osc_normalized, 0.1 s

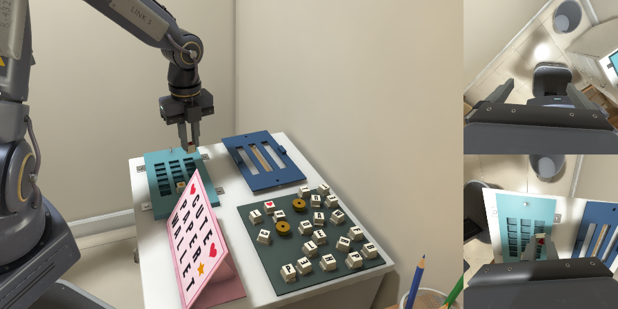R 443 -278 796, -1 0 -100, 82 -57 -1, 17. L 368 168 958, 0 0 -100, 0 -100 0, 110. Base. Camera -94 -667 1226, 72 37 -58, 46 -89 -1

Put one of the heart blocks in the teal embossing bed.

[0.012, 0.027, -0.034, -0.001, 0.003, -0.069, 0.77, 0.000, 0.000, 0.000, 0.000, 0.000, 0.000, -1.00, 0.000, 0.000, 0.000]
